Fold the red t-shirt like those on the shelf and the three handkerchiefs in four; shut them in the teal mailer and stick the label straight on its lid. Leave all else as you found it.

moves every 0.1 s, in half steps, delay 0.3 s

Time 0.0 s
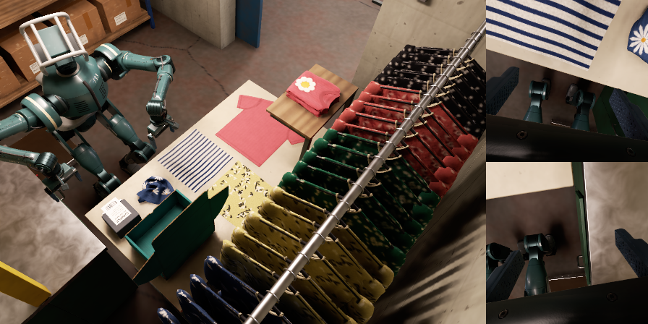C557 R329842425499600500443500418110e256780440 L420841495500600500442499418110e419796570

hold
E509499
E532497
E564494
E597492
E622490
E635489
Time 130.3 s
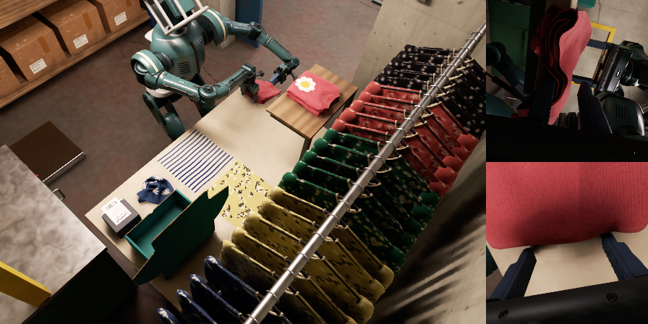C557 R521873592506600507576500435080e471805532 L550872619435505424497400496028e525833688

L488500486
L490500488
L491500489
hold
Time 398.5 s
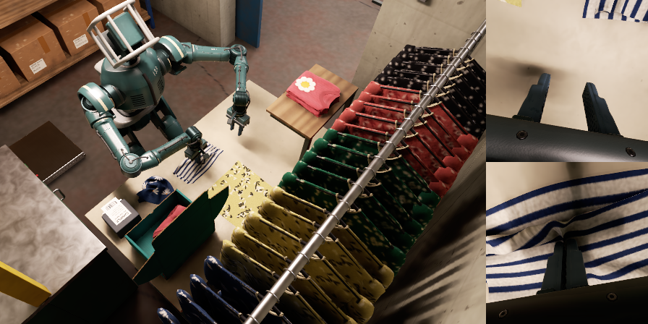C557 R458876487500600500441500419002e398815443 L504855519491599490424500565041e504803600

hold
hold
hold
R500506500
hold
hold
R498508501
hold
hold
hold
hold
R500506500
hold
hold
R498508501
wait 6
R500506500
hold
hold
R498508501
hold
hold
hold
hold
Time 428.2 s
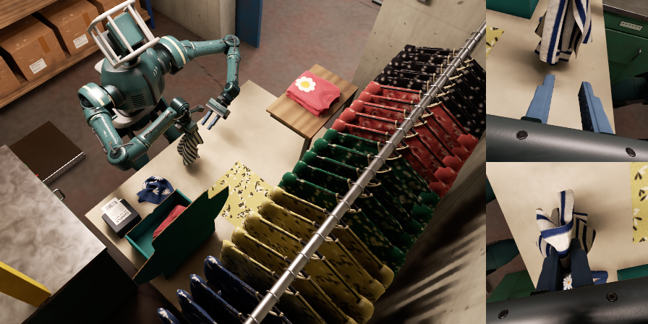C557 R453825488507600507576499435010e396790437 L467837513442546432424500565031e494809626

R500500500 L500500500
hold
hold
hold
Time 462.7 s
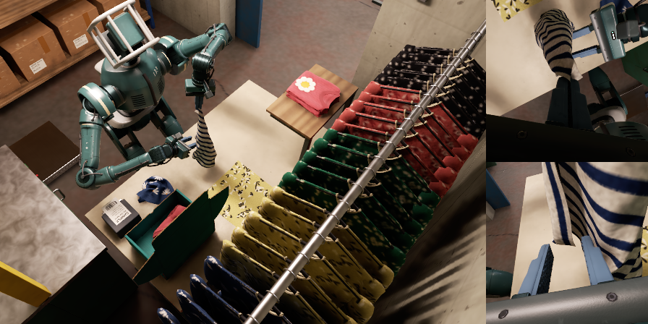C557 R458829486558547567576501435044e357821429 L466776489486598490403484481002e486747565

R517506522
R510502515
R505502506500500500492
R498500501
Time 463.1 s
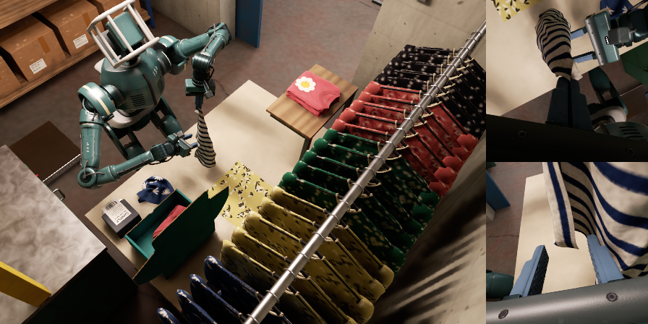C557 R461831490558547567576501435048e361821430 L466776489486599490403484481002e486746565

R496500501500500500484
R493500501
R493500501500500500492
R494500502
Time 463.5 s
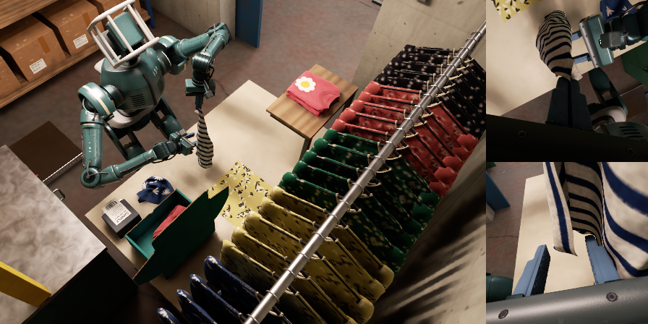C557 R461831491558547567576501435036e361821430 L466776489486598490403484481002e486746565

R494500502500500500492
R493500501
R494500500500500500484
R496500501
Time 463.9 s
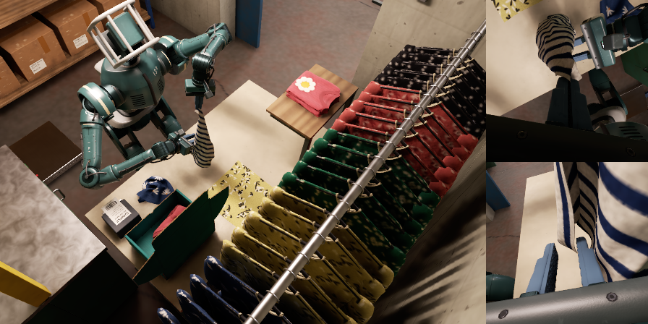C557 R460831492558547567576500435020e360821430 L466776489486598490403484481002e486746565

R494500502
hold
hold
hold
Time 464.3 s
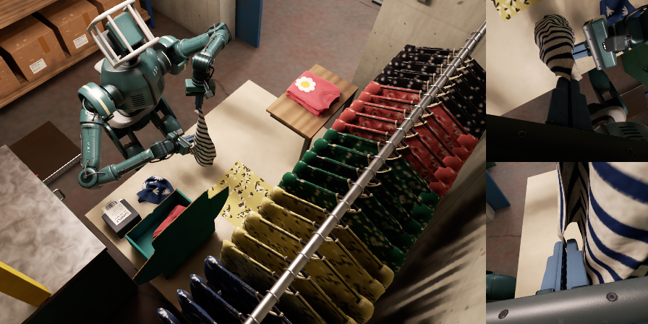C557 R459831492558547567576501435002e359821429 L466776489486598490403484481002e486746565

hold
hold
hold
hold
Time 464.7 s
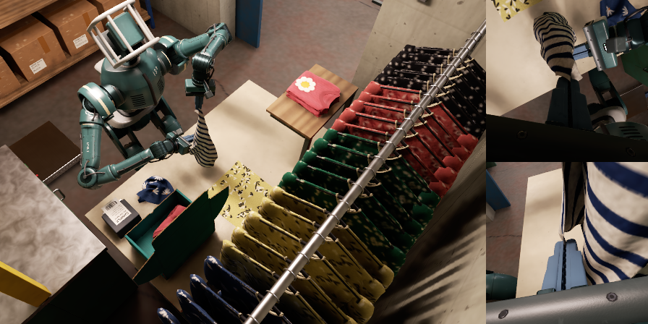C557 R458831492558547567576501435002e358821429 L466776489486598490403484481002e486746565

hold
hold
hold
hold
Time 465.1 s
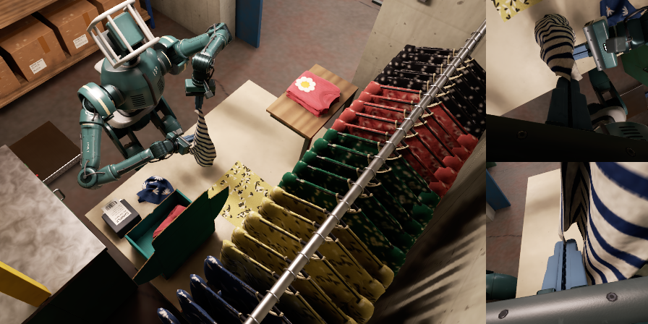C557 R458831492558547567576501435002e358821429 L466776489486598490403484481002e486746565

hold
hold
hold
R495494485492500507500 L510504505500508497500
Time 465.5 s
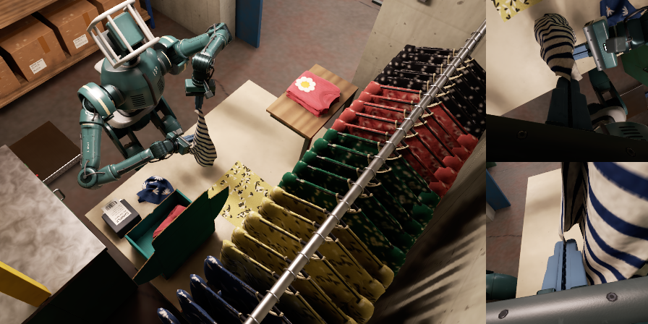C557 R458831492558547567576501435002e358821429 L466776489486598490403484481002e486746565

R491488471486500512500 L521508509498518494500
R490486467484498512500 L526512512498524494500
R488488468485498513500 L526512512498524494500
R487486466485500513500 L525510510498524494500
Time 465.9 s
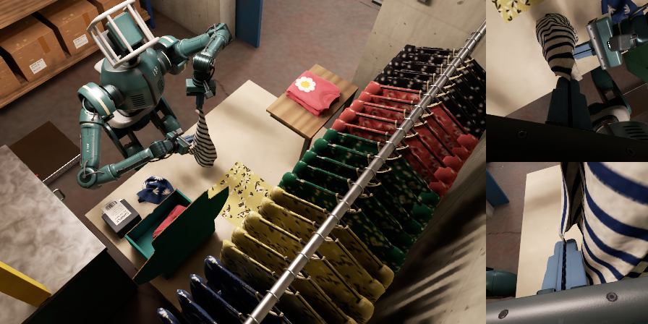C557 R457830489555553564576500435002e359818428 L468777489487599490402486488002e487747565

R490486467484500512500 L525510510496522493500
R494482466484500512500 L523514509498522494500
R497480466482500513500 L524516506499520493500
R500478466482500513500 L524518506499520493500
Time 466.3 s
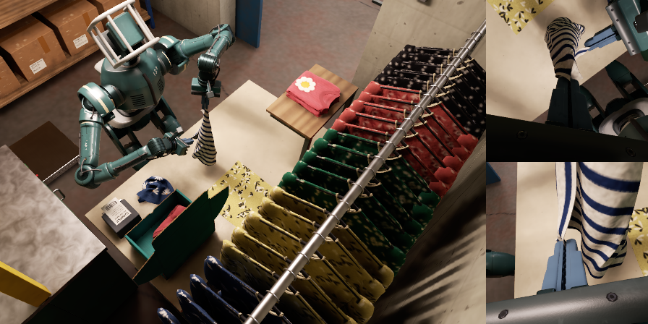C557 R455827481549565558576500435002e360812426 L474780492490599490401491506002e490750568

R501478465481502511500 L524518506499520493500
R502476466479502513500 L524518506500520494500
R501476465479500513500 L524520506500520494500e506508510
R501476465481500511500 L524520506499518493500
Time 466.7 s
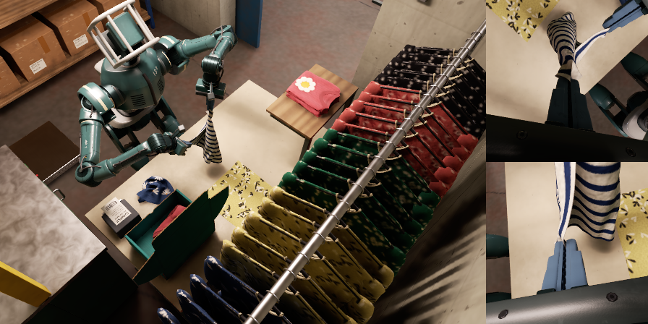C557 R455822474543576548576498435002e364804425 L479783493494599490402496522002e492753570

R501476465482502513500 L522518504498518494500
R501474465482502513500 L522520504499520496500
R502474466481500511500 L524520506500520494500
R505474469479500513500 L521518503500518494500
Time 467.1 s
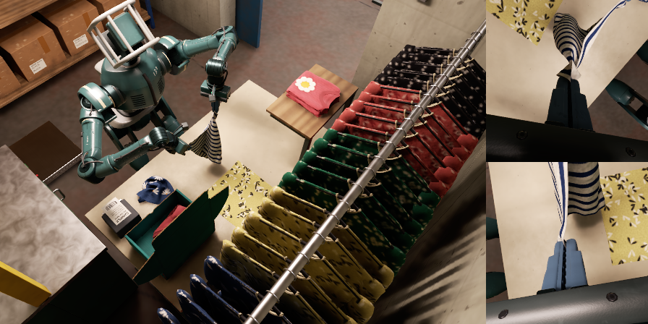C557 R455817466535586536576496435002e369797426 L484788494497599490407500535002e494755572

R505472472481502514500 L521518500500516494500
R506470474481502514500e529452512 L521520500500516494500
R506470474479502513500e527454513 L521520500500516494500
R505470475478502514500e530458516 L521518500500516494500
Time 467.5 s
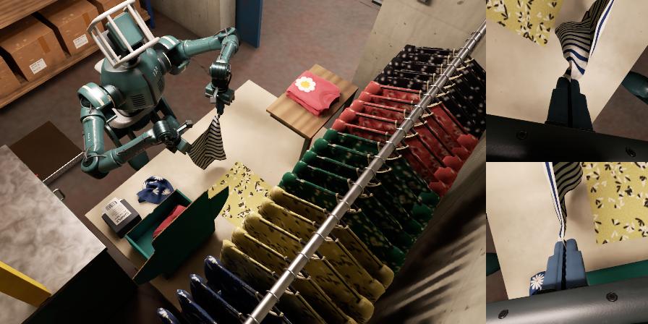C557 R456811459526594523576494435002e375789427 L489792495499600491413504548002e496758572

R505470475479502515500e527452519 L523518499499516496500
R506470474481502514500e520444520 L520520499500516497500
R506470476481502511500e515446521 L518518500502516496500
R503482485488502508500e509466513 L513510500
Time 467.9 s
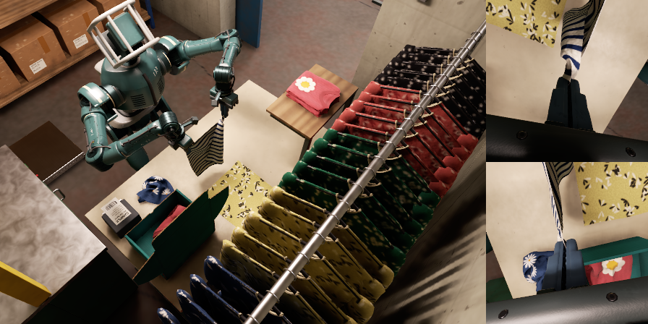C557 R457804453516599507576493436002e382778431 L494796495502600491419507559002e497761573

hold
L500500500
hold
hold
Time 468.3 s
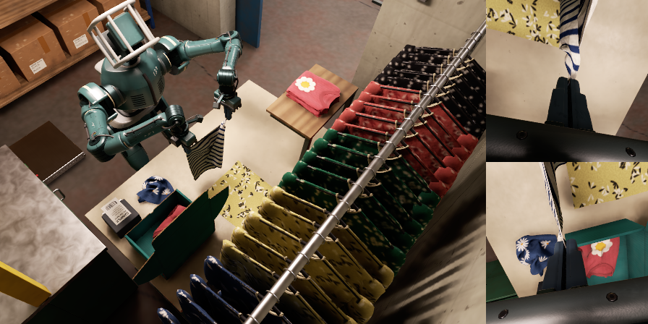C557 R458800449510600498576492435002e384771434 L497799495503600491424508564002e498762573

hold
hold
hold
hold
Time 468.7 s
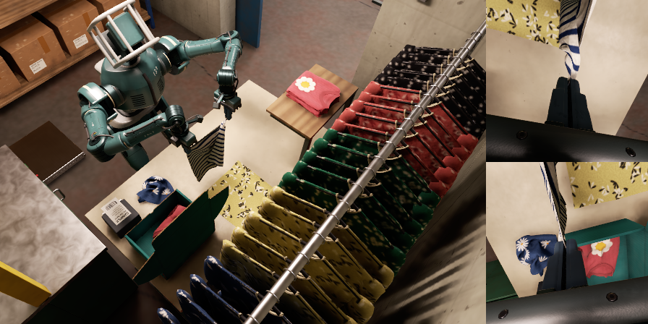C557 R458800449510600499576492435002e384771434 L496799495503600491424508564002e498762573

hold
hold
hold
L499498498498486501500
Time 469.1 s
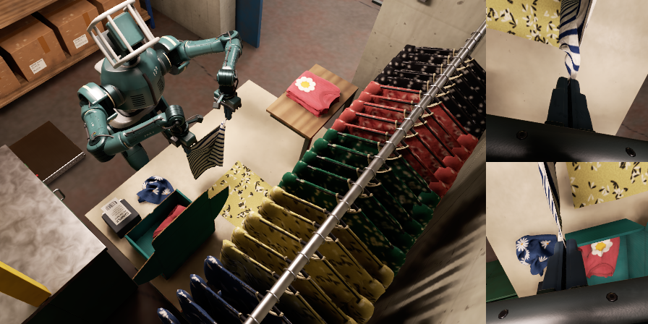C557 R458800449510600499576492435002e384771434 L496799495503600491424508564002e498762573

L499498498498470501500
L497498497498464501500
L497498497500464503500
L497500497498464504500e494490500
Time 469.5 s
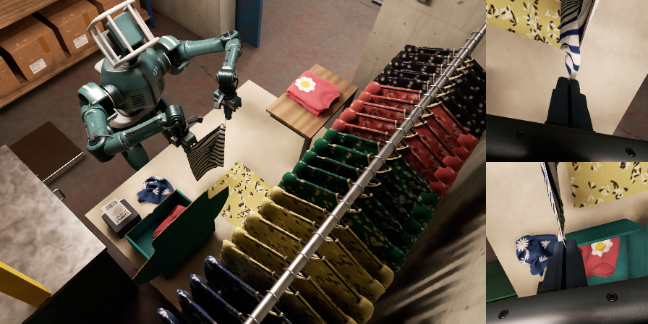C557 R458800449510600499576492435002e384771434 L496798495503600491417508555002e498762573

L500500497498464504500
L499498498498464501500
L497498497498464501500
L497498497498464504500
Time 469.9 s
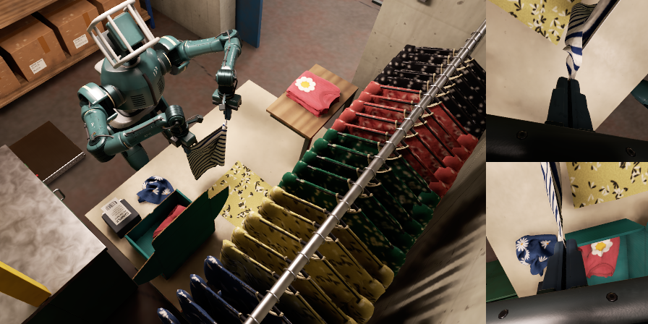C557 R458800449510600499576492435002e384771434 L496798494503600491405506531002e497760573

L499498498498464504500
L499498498500464503500
L497498497500464503500e493488498
L497498497498464501500
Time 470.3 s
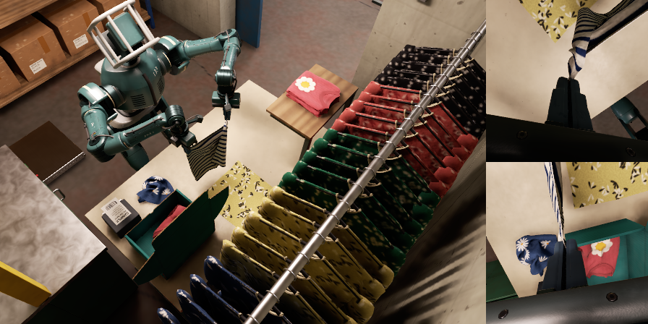C557 R458800449510600499576492435002e384771434 L495798494504599491400504503002e496759572

L499498498497464503500
L499500498498464504500
L502500499498462504500
L500500500500464503500
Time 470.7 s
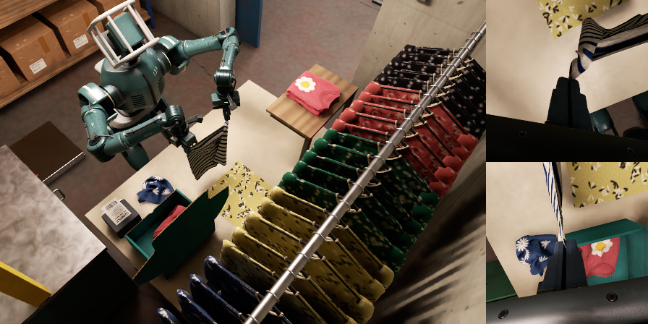C557 R458800449510600499576492435002e384771434 L495797493505599491403502476002e495757572

L500500500498464501500
L500500500498464501500
L501500502498464504500e496490501
L501500502498464504500
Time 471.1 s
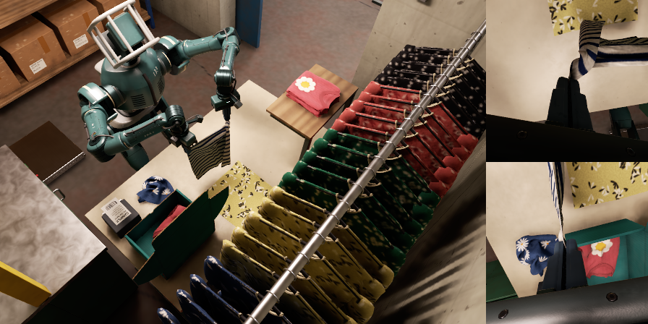C557 R458800449510600499576492435002e384771434 L495797493505600491414500450002e495757572

L501500502498464501500
L501500502498462501500
L501500502500462503500
L503500503500464503500
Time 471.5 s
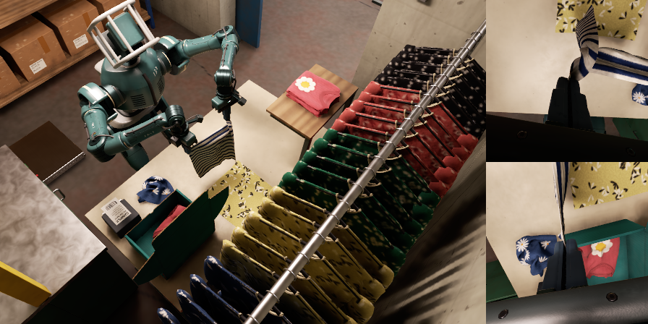C557 R458800450510599499576492435002e384771434 L495797493504599491430497428002e494755572

L505500503500462503500
L505500503498462501500e495490504
L505500503498462501500
R496500495498500501500 L505500503500462503500
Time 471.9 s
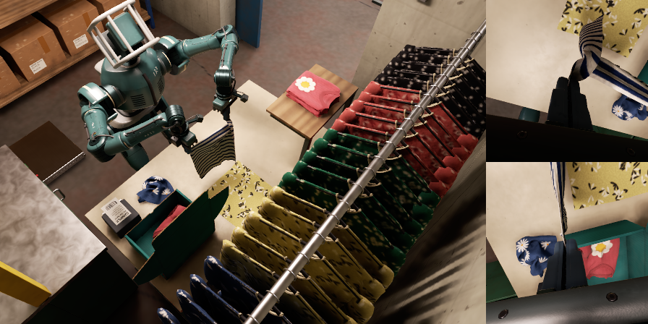C557 R458800450510599499576491435002e384771434 L494797493504600491453494412002e494755572

L507502505500462503500
L508502506500460500500
L509500508500460500500e494488505
L509500508501462502500e493488504
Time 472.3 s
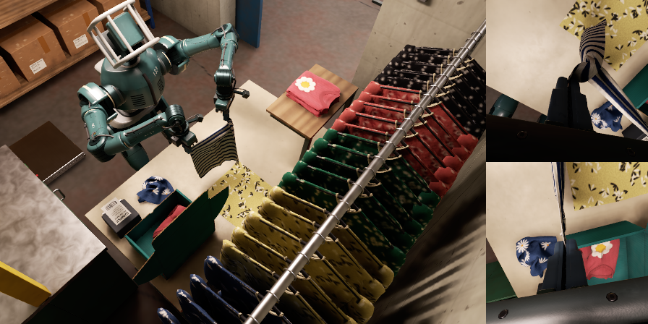C557 R458800450511599499576491436002e384771434 L494797492503599490478491403002e493753573

L509500508501462502500
L509502508501462502500
L509502508500460500500
L509502508500460500500
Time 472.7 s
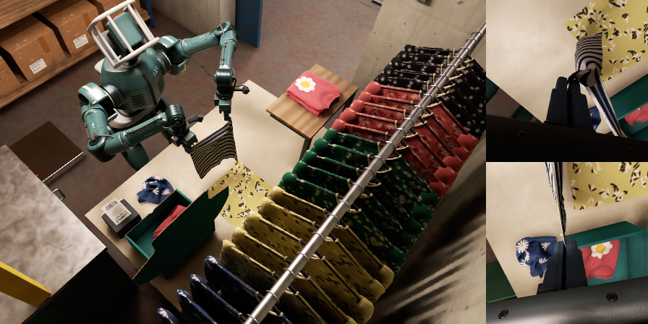C557 R458800450511599499576491436002e384771434 L495797493503599490506490401003e492751573

L509502508501462502500
L511502509501462502500
L511500509501464502500e494488505
L511500509502478499500
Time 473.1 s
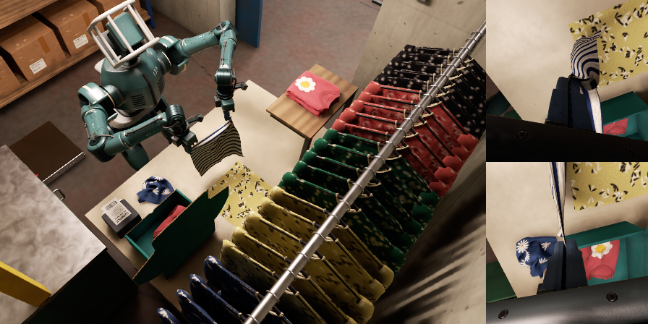C557 R458800450511599499576491436002e384771434 L495798493503599490534490406002e492751574

L509502508
hold
hold
L509502508503494497500
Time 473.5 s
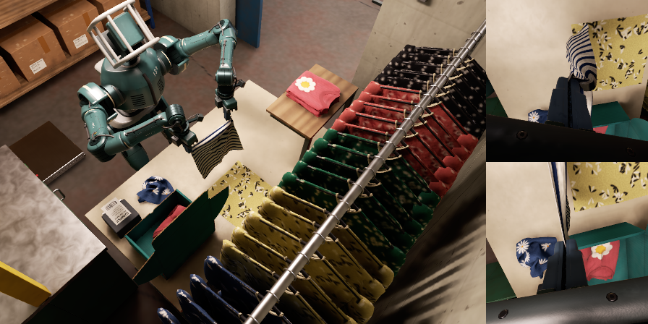C557 R458800450511599500576491436002e384771434 L495798493503599489548489413002e491749574

L511502509504482499500
L512502511503470500500
L512502511503462500500
L512502511503460500500
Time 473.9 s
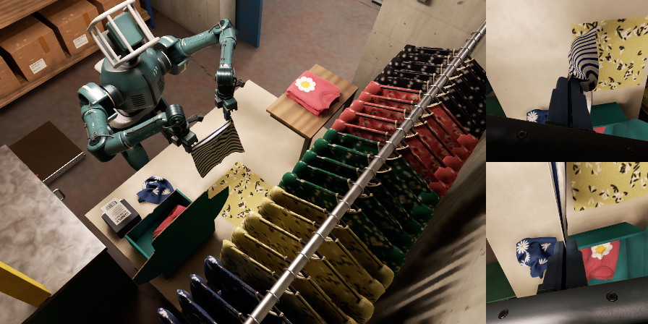C557 R458800450511599500576491436002e384771434 L495798493503599490553490416002e491749574

L512502511503462500500
L513504512502462499500
L513504512502462499500
L513504512503460500500e491488502
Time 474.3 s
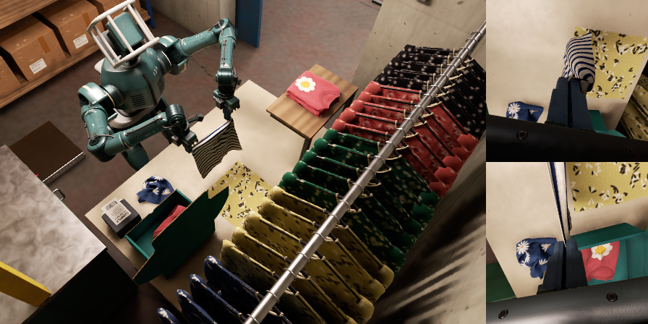C557 R459800451511599500576491436002e384771434 L495798494502599490574491433002e490748575

L513504512504460499500
R491500487 L513504512504464499500
L513504512504478499500
L513504512505490496500
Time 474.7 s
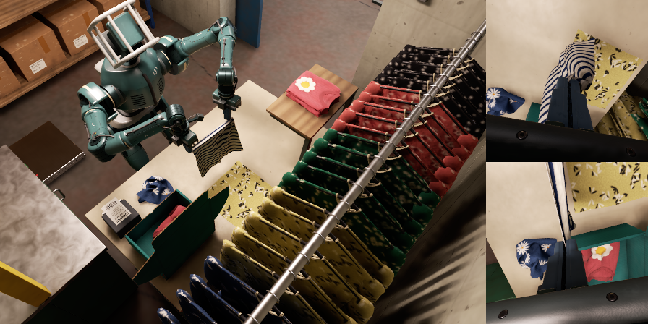C557 R459800451511599500576491436002e384771434 L495798494503599489589493456002e489747575

hold
hold
hold
hold
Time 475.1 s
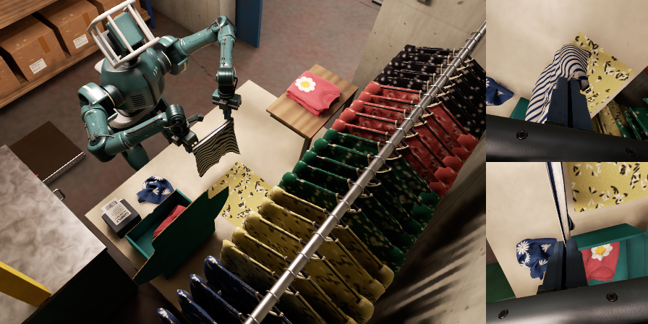C557 R459800451511599500576491436002e385771434 L495798494503599489593493465002e489746576

hold
hold
hold
hold
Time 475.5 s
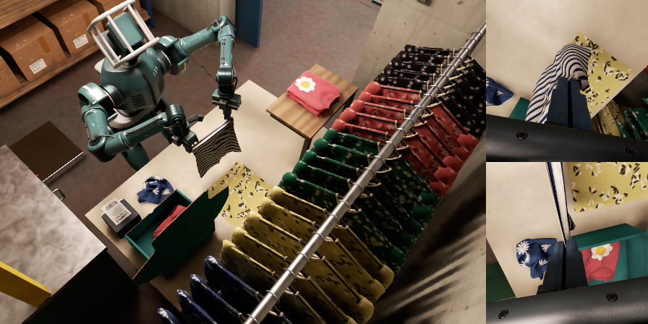C557 R459800451511599500576491436002e385771434 L495798494503599489593493465002e489746576

hold
hold
hold
hold
hold
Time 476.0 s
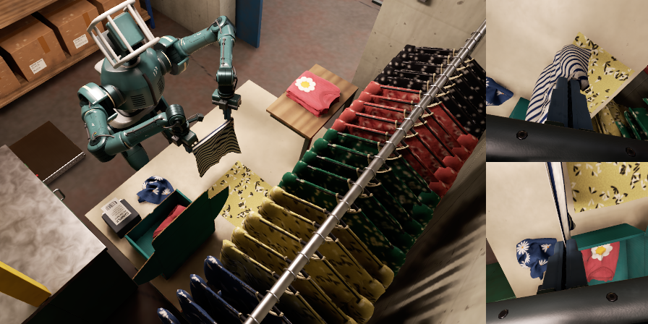C557 R459800451511599500576491436002e385771434 L495798494503599489593493465002e489746576

L515504511509498495500
L516504510510498494500
L511504506510498494500
L505504503
hold
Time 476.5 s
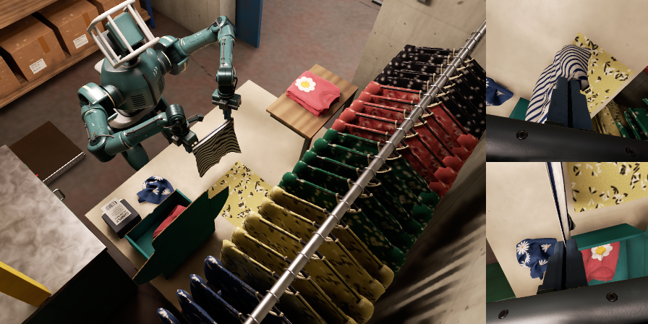C557 R459800451511599500576491436002e385771434 L496798494503599490594493465002e489746574

hold
hold
hold
hold
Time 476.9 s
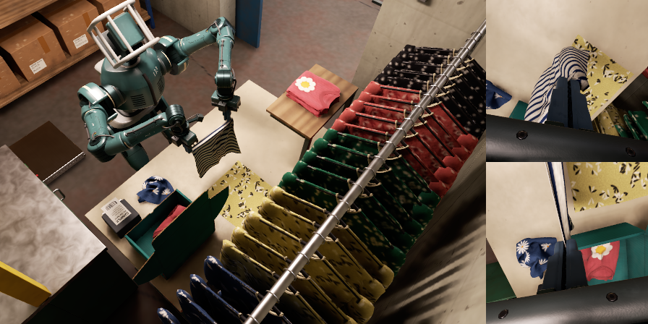C557 R459800450511599500576491436002e384771434 L495799493505600492594493465002e488746573

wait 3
R496502493495502504500 L504506502505510496500
R500506494494504505500e502486506 L502510496505520496500
R506516489e500484506 L509518492505522496500
R511522485e503494503 L515524490502522496500
R508516488 L512518492502516499500
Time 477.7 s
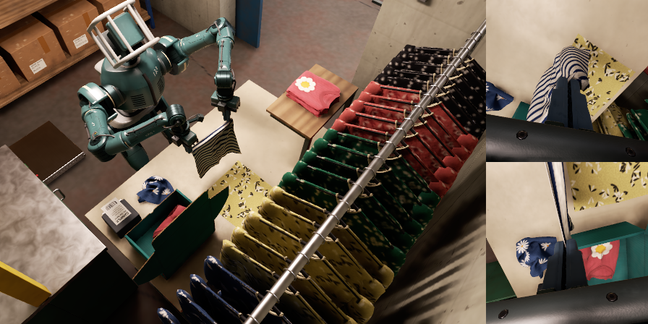C557 R459801450509600498576491435002e385770434 L495800492505600493591493459002e488747572

R502506493
hold
hold
hold
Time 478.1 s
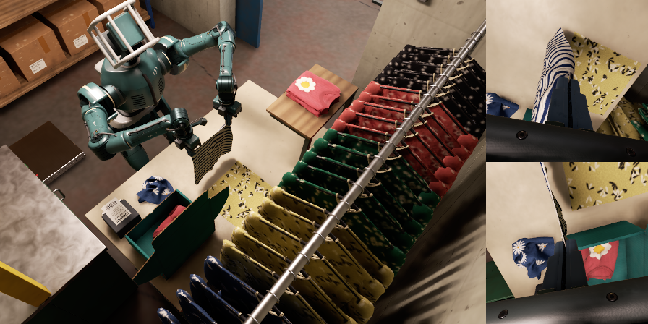C557 R461804449509600497576492435002e385770435 L497803491505600493586493450002e489749570

hold
hold
hold
hold
